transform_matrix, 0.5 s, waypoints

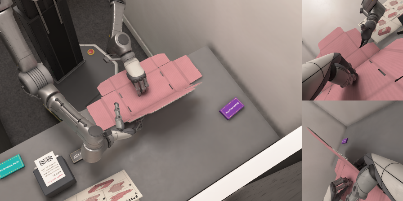R 616 -125 964, -55 83 -12, 74 41 -54, 104, tips 9 -10 133, 25 111 135, 6 112 135, -11 113 131. L 554 0 867, 50 -14 -86, -82 24 -52, 0, tips 19 -54 131, 25 -60 137, 5 -46 130, -11 -55 132. Base. Camera 951 -451 2170, -23 32 -92, 74 68 5
right matrix: 0.399 0.737 -0.545 0.616 0.385 0.405 0.829 -0.125 0.832 -0.541 -0.122 0.964; gripper: 0.104; thumb: 0.009 -0.010 0.133; index: 0.025 0.111 0.135; middle: 0.006 0.112 0.135; ring: -0.011 0.113 0.131
left matrix: -0.276 -0.823 0.496 0.554 -0.961 0.238 -0.139 0.000 -0.004 -0.515 -0.857 0.867; gripper: 0.000; thumb: 0.019 -0.054 0.131; index: 0.025 -0.060 0.137; middle: 0.005 -0.046 0.130; ring: -0.011 -0.055 0.132
base: 0.000 0.000 0.000

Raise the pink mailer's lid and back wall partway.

right matrix: 0.196 0.763 -0.616 0.588 0.400 0.512 0.761 -0.121 0.895 -0.395 -0.204 0.968; gripper: 0.103; index: 0.026 0.108 0.136; middle: 0.007 0.113 0.135
left matrix: -0.275 -0.777 0.566 0.553 -0.961 0.219 -0.167 0.001 0.006 -0.590 -0.808 0.862; thumb: 0.021 -0.062 0.126; index: 0.022 -0.042 0.130; middle: 0.006 -0.048 0.132; ring: -0.011 -0.052 0.132
